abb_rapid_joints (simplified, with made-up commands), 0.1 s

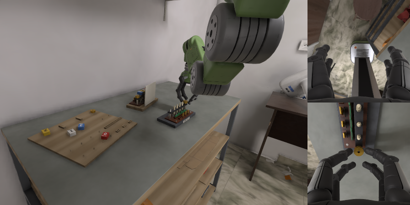R joints 83 17 20 73 127 137 74, 130 -685 75, -3 -5 -100, 87 -49 0, 26, tips 18 -21 147, 18 22 147, -18 16 145, -18 -15 145. L joints -18 -22 86 55 107 163 -146, 452 78 190, 0 0 -100, 0 -100 0, 126, tips 18 74 147, 18 -74 147, -18 -74 147, -18 74 147. Torso joints 804. Base. Camera 190 102 357, 13 -92 -37, -99 -16 6
T_ROB_R: MoveAbsJ [83.3,16.7,19.9,73.4,126.5,136.8,73.5], v10, fine, tool0;
T_ROB_R: g_MoveTo 26.5;
T_ROB_R: Set_thumb [18.1,-20.8,147.4];
T_ROB_R: Set_index [18.4,21.7,146.9];
T_ROB_R: Set_middle [-18.4,16.1,145.0];
T_ROB_R: Set_ring [-18.4,-15.2,144.8];
T_ROB_L: MoveAbsJ [-17.5,-22.3,85.6,54.6,106.6,163.1,-145.9], v10, fine, tool0;
T_ROB_L: g_MoveTo 126.1;
T_ROB_L: Set_thumb [18.4,74.0,146.6];
T_ROB_L: Set_index [18.4,-74.1,146.5];
T_ROB_L: Set_middle [-18.4,-74.1,146.5];
T_ROB_L: Set_ring [-18.4,74.1,146.5];
Set_torso [804.3];
Set_base [0.0,0.0,0.0];

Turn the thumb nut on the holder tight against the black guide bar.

T_ROB_R: MoveAbsJ [83.0,15.2,22.8,71.8,129.6,134.4,46.5], v150, fine, tool0;
T_ROB_R: g_MoveTo 25.6;
T_ROB_R: Set_thumb [18.1,-20.5,146.4];
T_ROB_R: Set_index [18.4,20.4,146.0];
T_ROB_R: Set_middle [-18.4,19.0,145.9];
T_ROB_R: Set_ring [-18.4,-19.6,145.8];
Set_base [0.1,0.0,0.0];
